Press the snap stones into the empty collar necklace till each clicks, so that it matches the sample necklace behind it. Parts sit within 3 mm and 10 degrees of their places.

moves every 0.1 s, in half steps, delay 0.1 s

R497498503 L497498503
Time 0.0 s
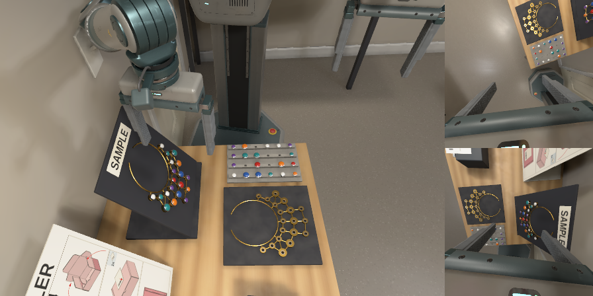C552 R468615337500600500402500521128e427580405 L570599372500600500402500521128e636546424

B501504498
B504513493
L502498501 B508525486
R506500499 B511537480
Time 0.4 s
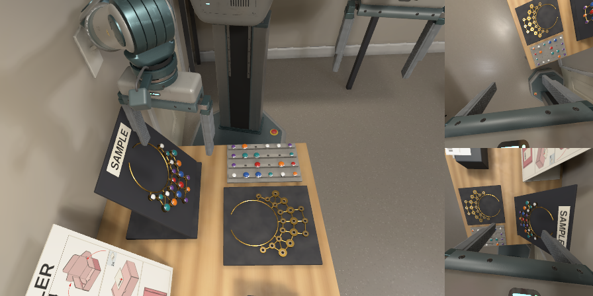C552 R468615337500600500403500523128e428580404 L570599370500600500403500523128e637547422

B514547475
B517553471
B518556469
B518555469
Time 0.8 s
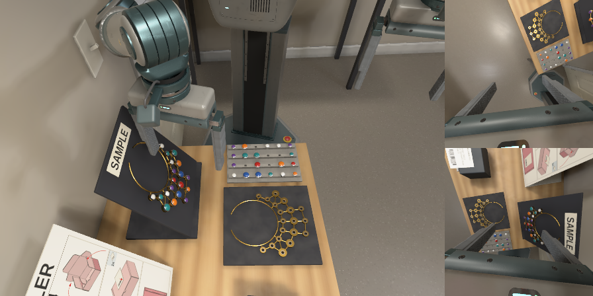C552 R475615327500600500405500531128e441580398 L579599351500600500405500531128e650547395

B517552471
B515546474
B511537479
B508526486
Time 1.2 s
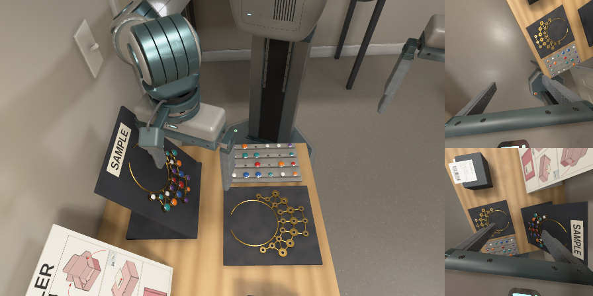C552 R478615318500600500408500539128e449580392 L584600334500600500408500539128e658546373

B504514493
hold
hold
hold
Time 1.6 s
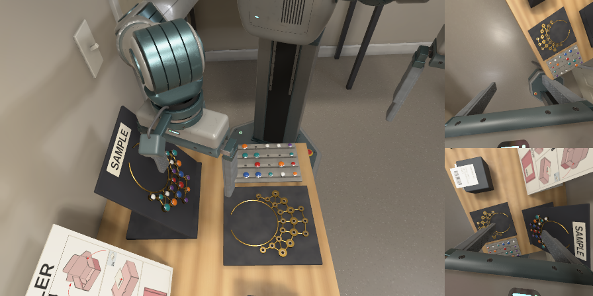C552 R478615317500600500408500540128e450580391 L585599332500600500408500540128e659546369

hold
hold
hold
hold
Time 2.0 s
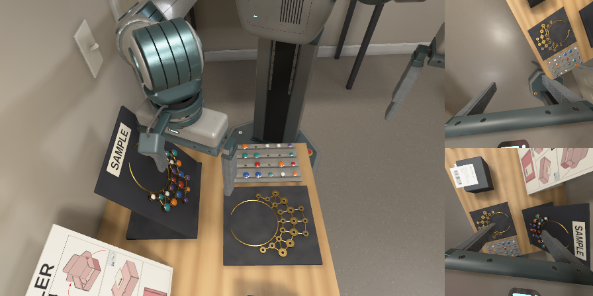C552 R479615317500600500408500540128e451580391 L585599331500600500408500540128e660547370

hold
hold
hold
hold
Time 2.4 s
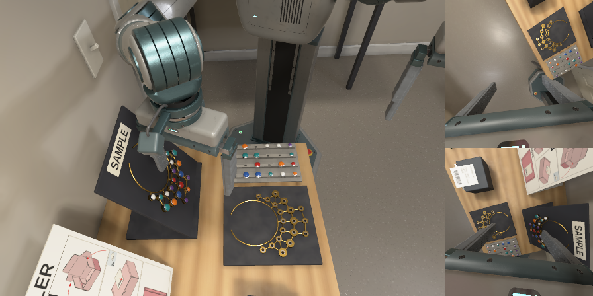C552 R478615317500600500408500540128e451580391 L585599332500600500408500540128e659546370

R497496503 L497500503
R487482494493500502500e496484502 L485510503
R473466486488500506500e486460504 L468522505500502500500
R454446474485500506500e480430512 L445540505
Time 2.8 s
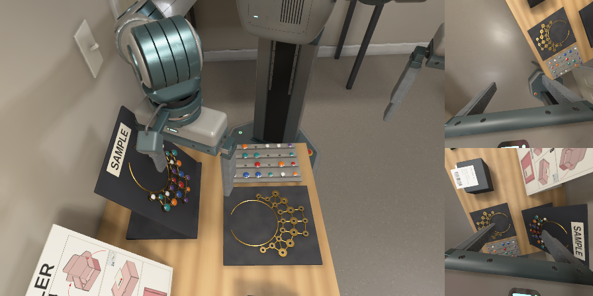C552 R477614316499600498408500540128e450580391 L583600332500600500408500540128e659546369

R441428465484500507500e486408514 L428556504500502500500
R430414459482500506500e500408510 L415568504500502500500
R427406457482500506500e517416508 L409574504
R433414459482500506500 L407576504499504502500
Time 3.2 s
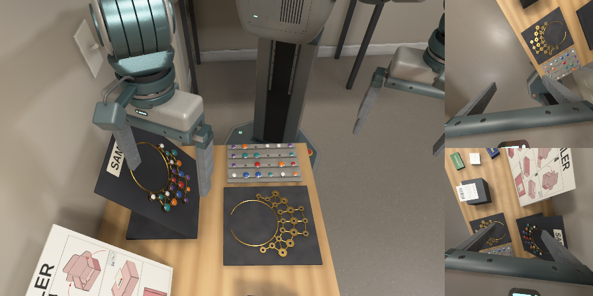C552 R467601310495599489408500540128e447566394 L571610332500600501409500541128e652546364

R445426466482500509500 L404578505
R460448476484500507500 L404578505
R473466486488500506500 L404578505499502502500
R484482495 L404578505e405516455
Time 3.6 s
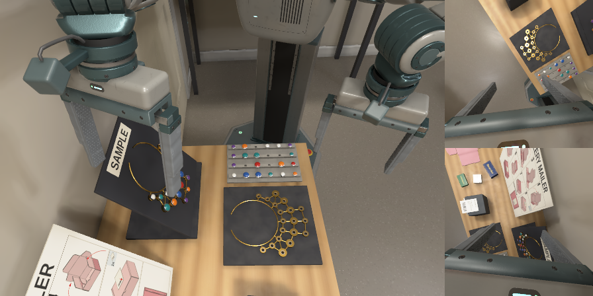C552 R458590303491597480408500540128e449556395 L555624332500600500410500543128e638547355

R492492501496500502500 L404576505499502502500
L415566504499502502500
L431554503499502502500
R502498504 L453538504499502502500
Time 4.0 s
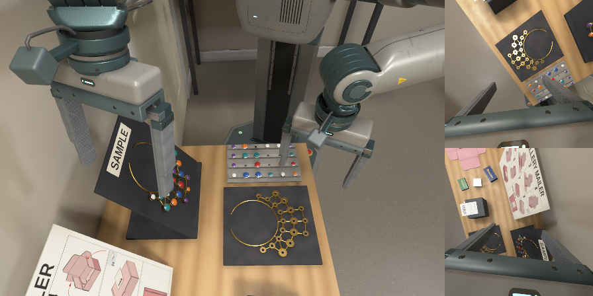C552 R456588302490597477408500540128e448555396 L537639332501600500410500544128e619551346

L469524503499502502500
hold
hold
hold
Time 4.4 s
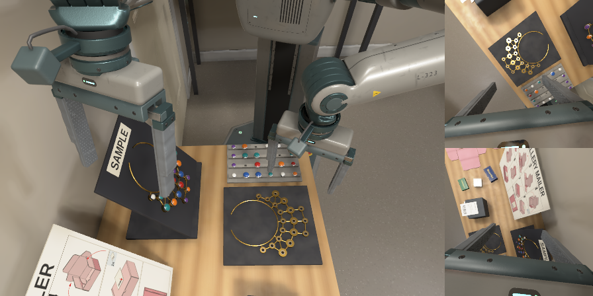C552 R457588302490597477408500540128e448555395 L534642332500600500411500545128e615553345

L499498502
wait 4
R498498509 L498496506
hold
R498498509
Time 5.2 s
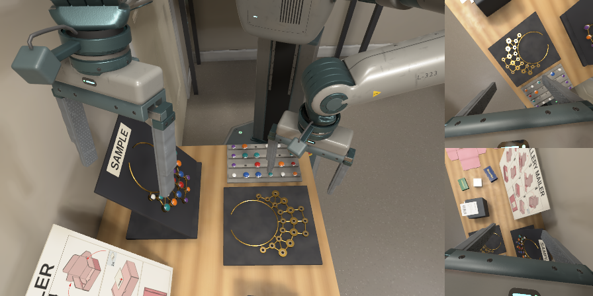C552 R457588302490597477408500540128e448555396 L533642332500600500411500545128e615553345

hold
hold
L487506513500500500460
L473516524500500500460
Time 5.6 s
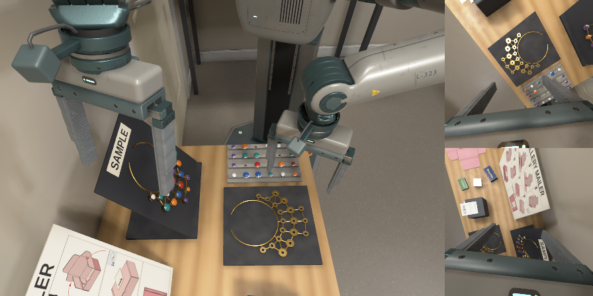C552 R457588303490597477408500540128e447556396 L533642333500600500411500545128e615553345

R498498506 L452530541500500500460
L437540552500500500460e427512485
L426548564500500500460
L420552567500500500460
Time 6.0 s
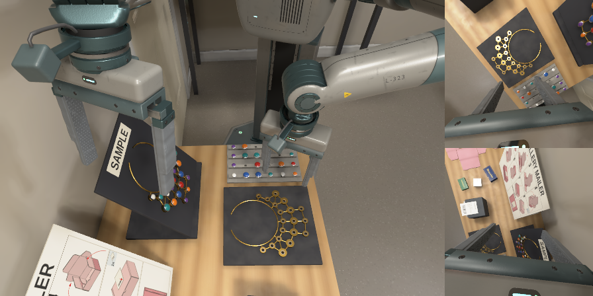C552 R457588303490597477408500540128e447556396 L523649340500600500411500545055e604554343

L418556570500500500464
L417556572
L415556570e394532497
L418554570
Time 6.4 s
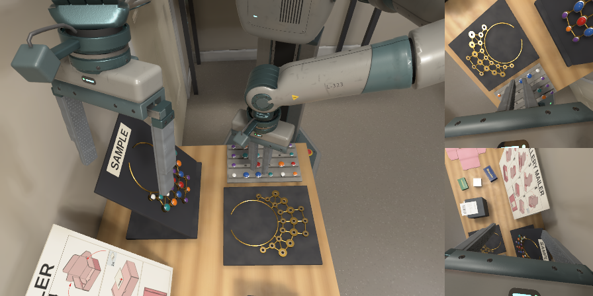C552 R456588303490597477408500540128e447556396 L511658351501600500411500545019e591558341

L427548562
L440540552
L457528537
L473518524
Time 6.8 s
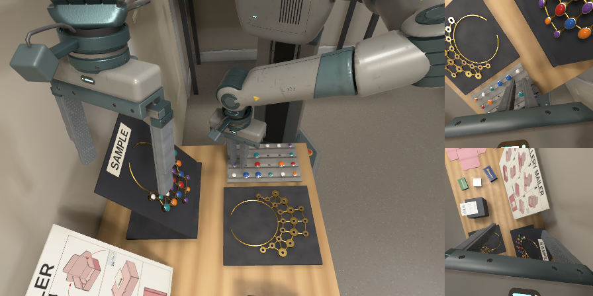C552 R456588303490597477408500540128e447556396 L498666361501600500411500545019e575563342

hold
L495502506
hold
hold
hold
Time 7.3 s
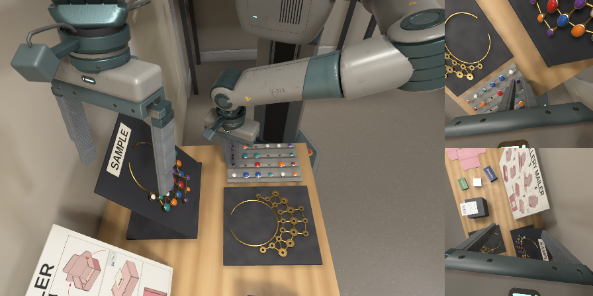C552 R456588303490597477408500540128e447556396 L496668363500600500411500545019e570565342

L502510501
L502520501
L502520501
hold
L500502503
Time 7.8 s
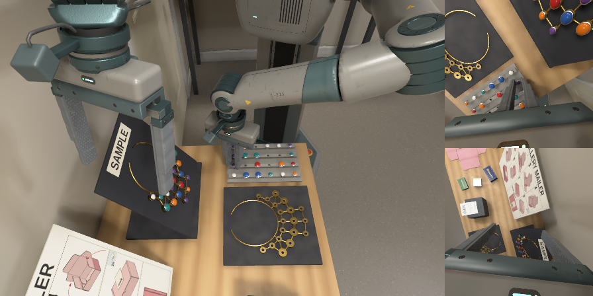C552 R456588303490597477408500540128e447556396 L496670363500600500411500545019e570567342

hold
L500498503500502500481
L500498503
hold
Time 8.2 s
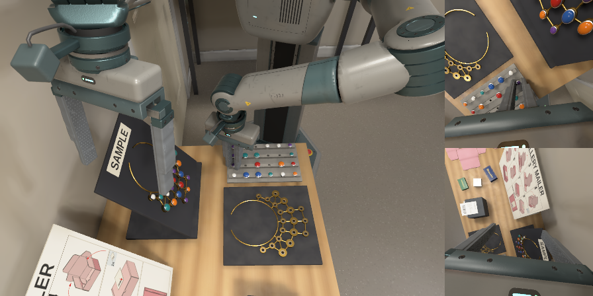C552 R456588303490597477408500540128e447556396 L496671363500600500411500545012e570568342

hold
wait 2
L500484503
L503474500e500482503
L512470489
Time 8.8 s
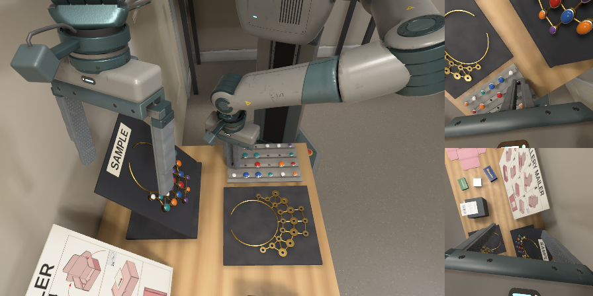C552 R456588303490597477408500540128e447556396 L496670363500600501411500545012e570567342

L525476472
L544484451
L560486432
L571490418
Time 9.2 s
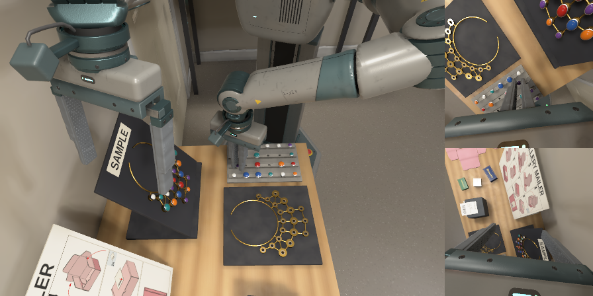C552 R456588303490597477408500540128e447556396 L501666357500600501411500545012e575564341

L577494411e583504492
L578498409e581504496
L580498407e578504499
L580498407
